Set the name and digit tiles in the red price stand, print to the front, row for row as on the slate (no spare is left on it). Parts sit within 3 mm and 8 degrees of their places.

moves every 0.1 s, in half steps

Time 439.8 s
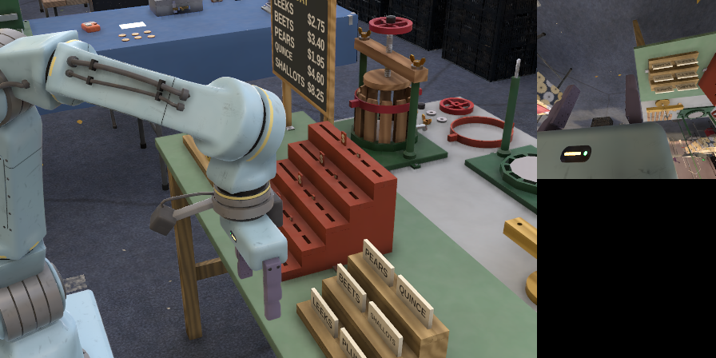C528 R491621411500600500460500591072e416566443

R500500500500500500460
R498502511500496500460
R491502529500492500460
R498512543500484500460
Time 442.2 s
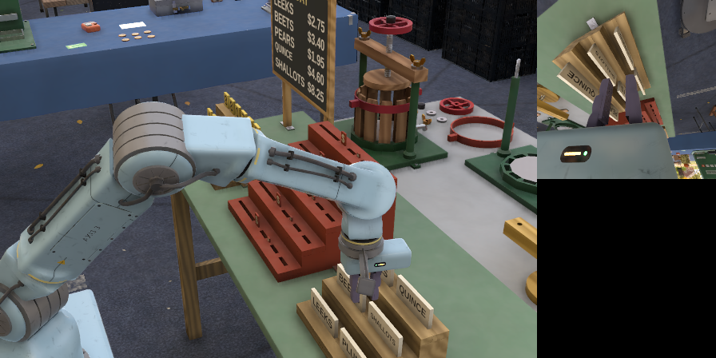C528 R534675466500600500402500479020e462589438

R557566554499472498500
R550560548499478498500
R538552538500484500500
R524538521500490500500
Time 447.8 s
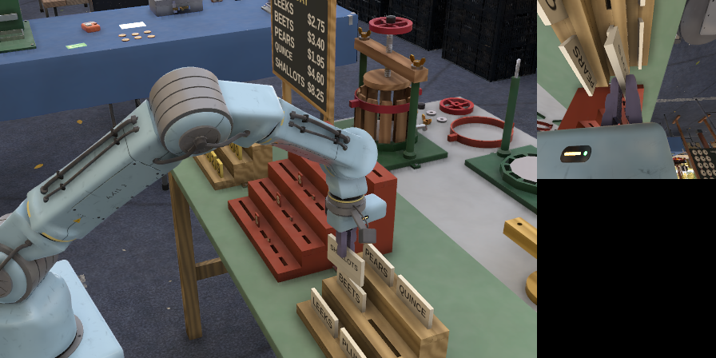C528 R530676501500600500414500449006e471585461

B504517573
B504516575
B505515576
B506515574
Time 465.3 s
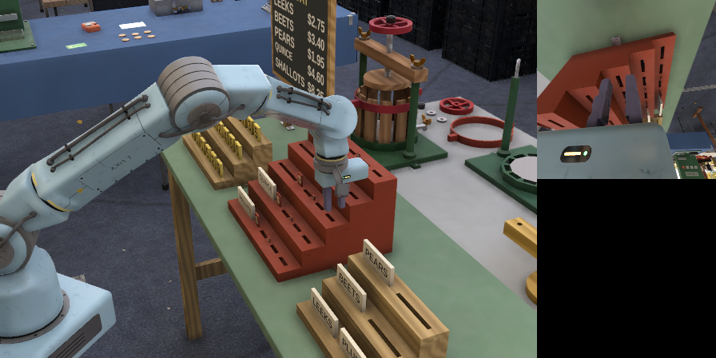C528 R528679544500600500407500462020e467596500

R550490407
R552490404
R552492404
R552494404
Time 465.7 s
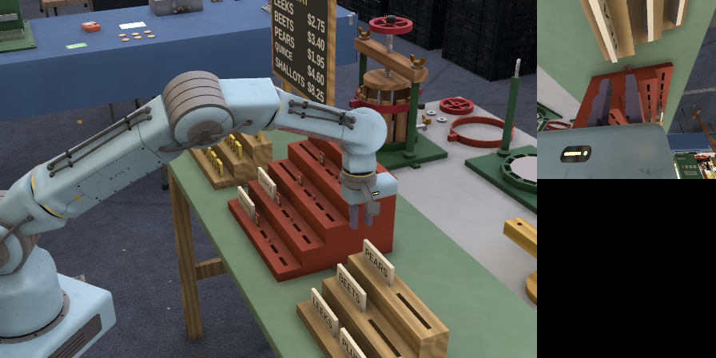C528 R540677523500600500407500462020e470598490

R549498403498500501500
R545506404
R537514417
R527520436
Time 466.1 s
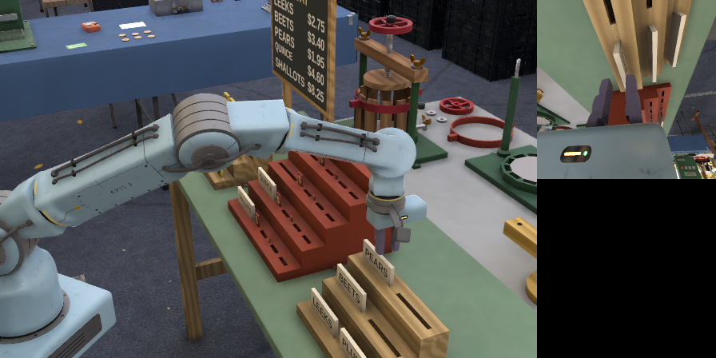C528 R549679504499600500407499462020e473604482

R514520468
R505516490
hold
hold
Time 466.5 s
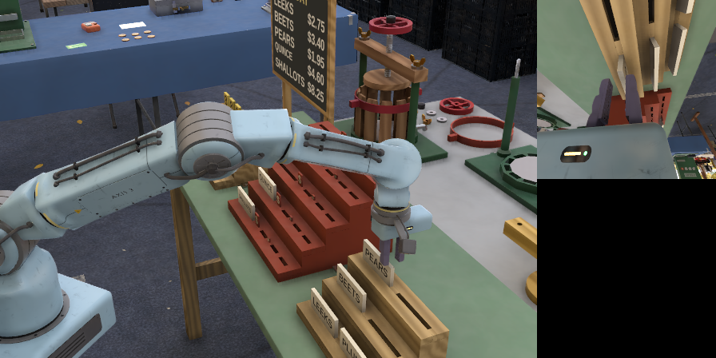C528 R550682502499600500407499462020e475607480

R500500500
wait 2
R500514500500502500500
R501524502e506514494
R503526503
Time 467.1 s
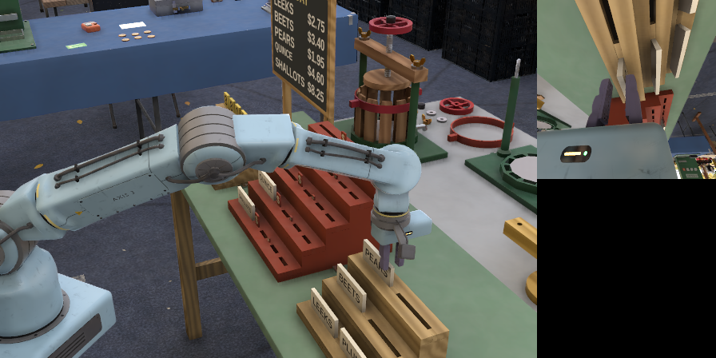C528 R550685502499600500407499463020e475609480

R505520502
R504512501
hold
hold
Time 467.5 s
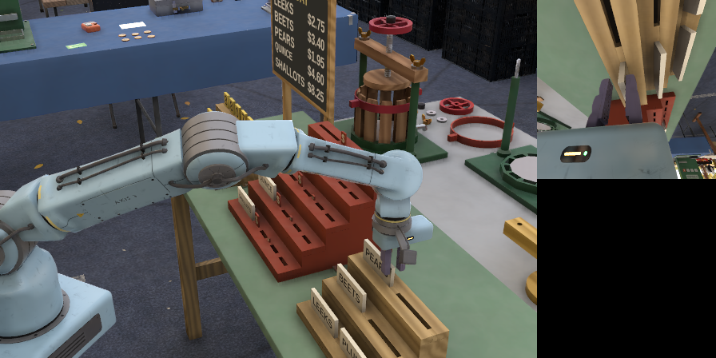C528 R551687502499600500407499463020e476611480

R500500500500500500480
R500500500
hold
hold
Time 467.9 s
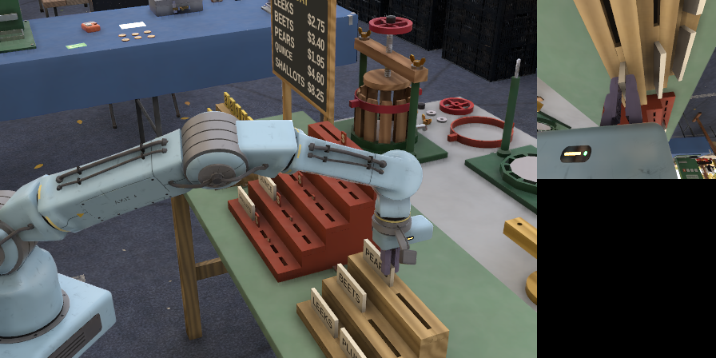C528 R551687502499600500407499463007e476611480

hold
hold
hold
hold
R500480500
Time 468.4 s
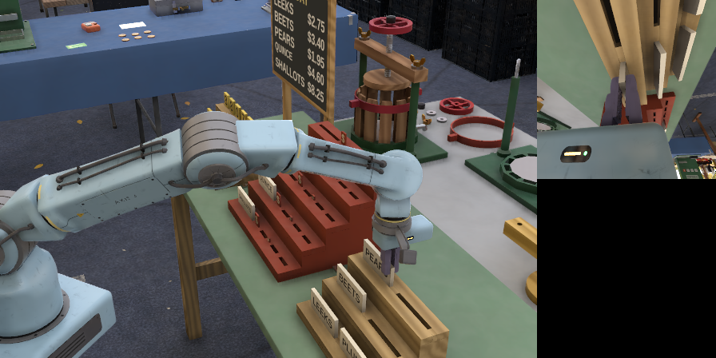C528 R551687502499600500407499463006e476611480

R499462503
R492452520
R484456539
R468470568
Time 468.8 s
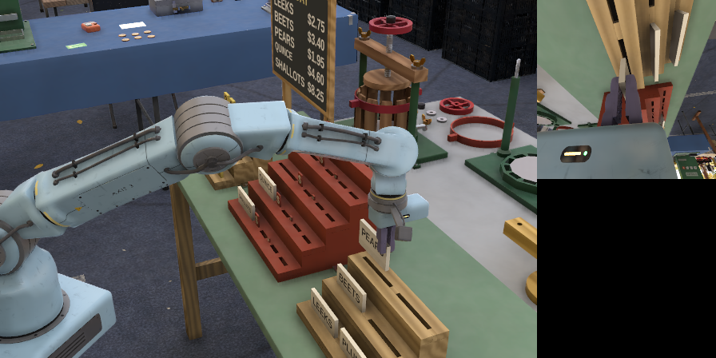C528 R549678506500600500407499463006e474605482

R454486588
R448496596
R447498597
R447498597
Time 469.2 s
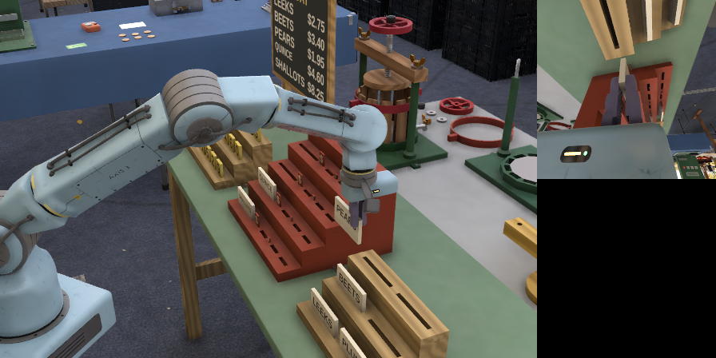C528 R537676529499600499407499463006e470598491

R447496597e484480539
R447496597
R444498595
R444498595
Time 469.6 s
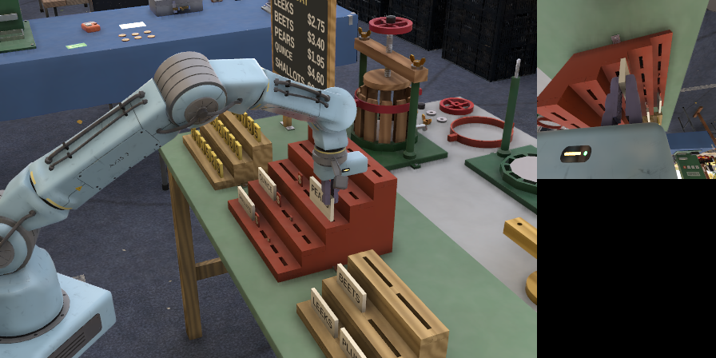C528 R525676550499600499407499463006e466594501

R444496595
R446496595
R445498597
R446498595500498500500
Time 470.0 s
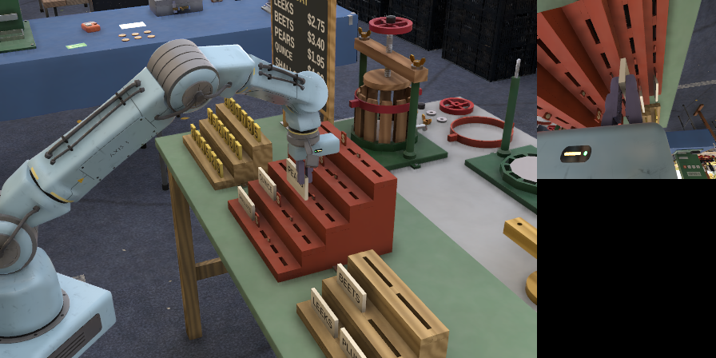C528 R512675571499600499407499463006e462592513

R446496595
R451498597e486518558
R463502602
R487508604
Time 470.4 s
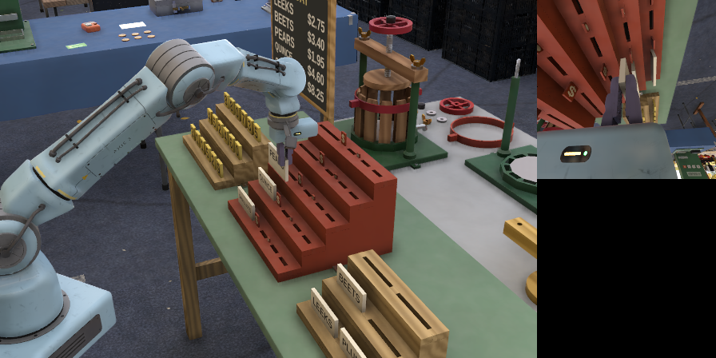C528 R503675592499600499407499462006e459596527

R509512600
R529524572502500499500
R536532545
R527526518
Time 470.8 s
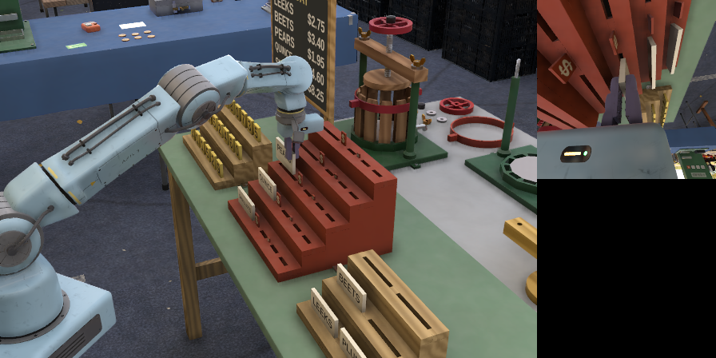C528 R509681606499600500407499462006e459613542

R511518507
R502506499
hold
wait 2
R500502500
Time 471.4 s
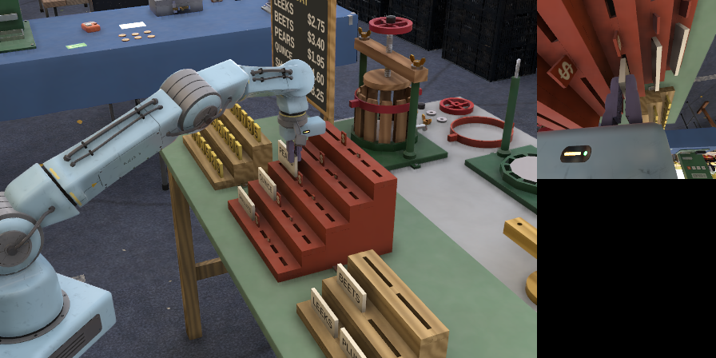C528 R509682606500600500407500462006e459616543

R502508499
R501512497
R501512497
R500510500
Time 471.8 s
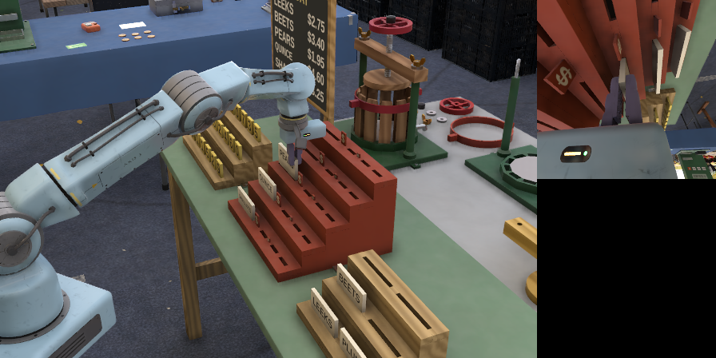C528 R509684606500600500407499462006e460616543

R501512502
R500512500
R500512500
R500510500
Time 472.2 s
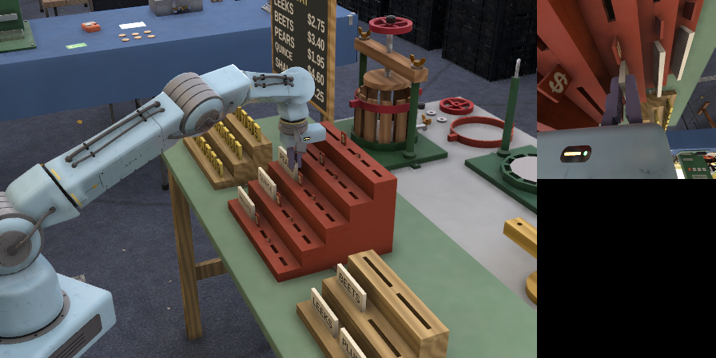C528 R509687606500600500407500462006e460618543

R500508500
hold
hold
R500502500500500500510
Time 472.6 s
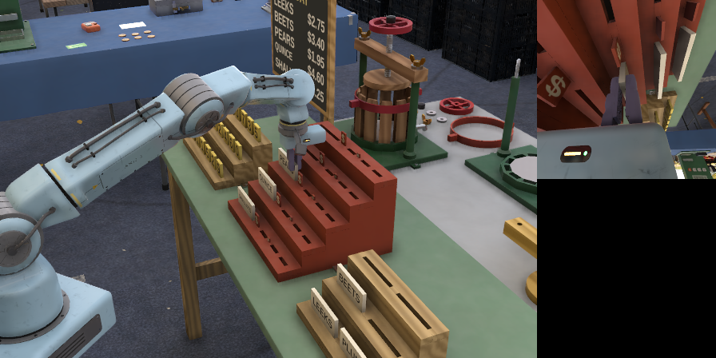C528 R509687606500600500407500462006e460618543

R500502500500500500507
hold
hold
hold
hold
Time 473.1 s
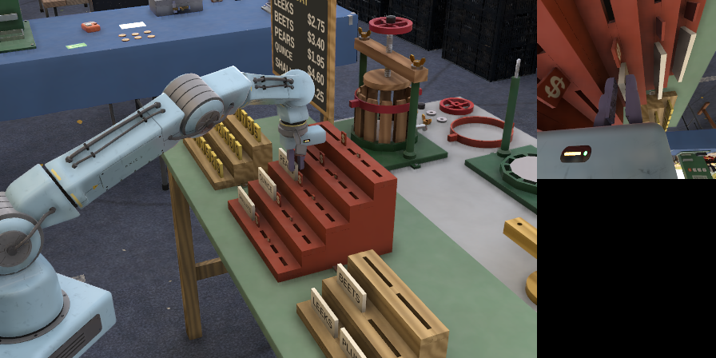C528 R509688606500600500407500462013e460618543

R497480499
R496462495
R502452480
R510456463501500502500
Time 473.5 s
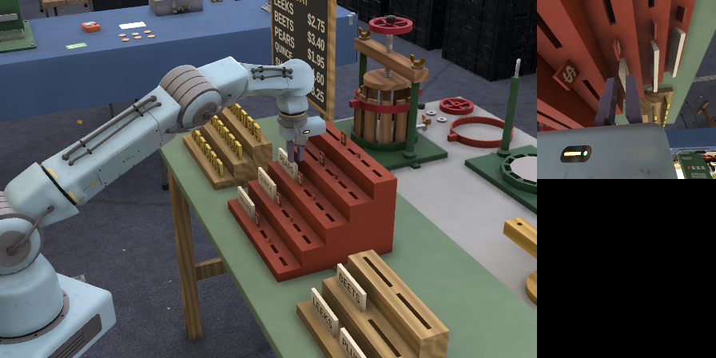C528 R509681605500600500407500462013e460613542

R520474436505500502500
R524496411510500503507
R524508399510500505500e531458399
R522510399510500505500
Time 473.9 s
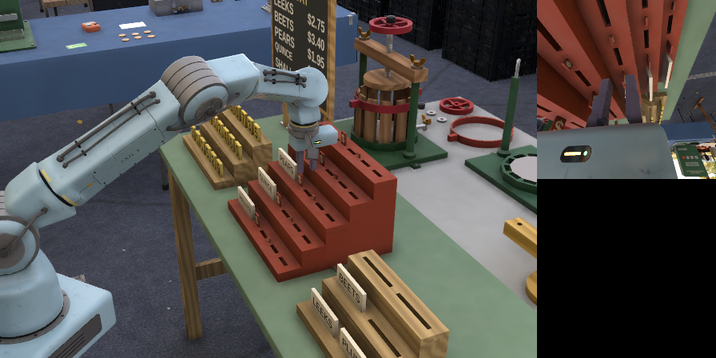C528 R515679585497600506407500462020e464603525

R521510400512500504500
R522508397512500504500
R522510399510500505500
R523510401510500505500
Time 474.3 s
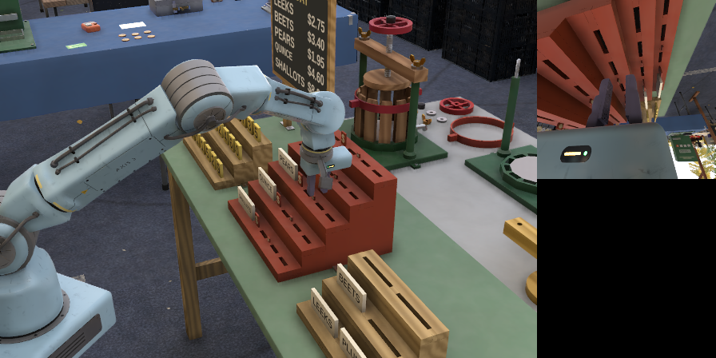C528 R520681562494599515407500462020e468598504

R523510401512500504500
R522510399512502504500
R522510399510502505500
R523510401510500505500
